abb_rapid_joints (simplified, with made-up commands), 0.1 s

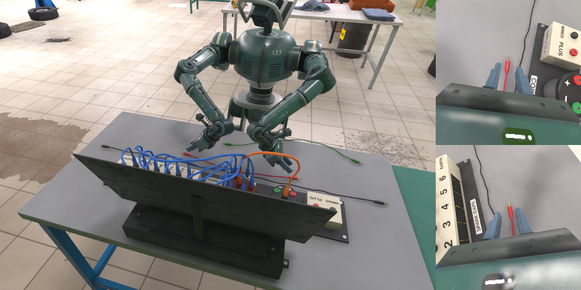R joints 94 14 -117 71 83 -108 -27, 513 -219 67, -11 -70 -70, -99 14 1, 32. L joints 102 5 -132 69 96 -97 -29, 522 194 67, -6 69 -72, 100 8 0, 32. Torso joints 435. Base. Camera 1279 110 779, -73 -20 -65, -27 96 1
T_ROB_R: MoveAbsJ [93.9,13.7,-117.0,71.0,82.8,-107.8,-27.2], v10, fine, tool0;
T_ROB_R: g_MoveTo 31.7;
T_ROB_L: MoveAbsJ [101.8,5.2,-131.6,69.1,96.1,-96.5,-28.9], v10, fine, tool0;
T_ROB_L: g_MoveTo 31.7;
Set_torso [435.0];
Set_base [0.0,0.0,0.0];

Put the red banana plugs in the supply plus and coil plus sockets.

T_ROB_R: MoveAbsJ [92.7,13.0,-117.4,70.2,81.9,-107.2,-27.2], v80, fine, tool0;
T_ROB_L: MoveAbsJ [100.3,4.5,-132.1,68.0,95.2,-96.2,-28.8], v80, fine, tool0;
Set_base [0.1,0.0,0.0];
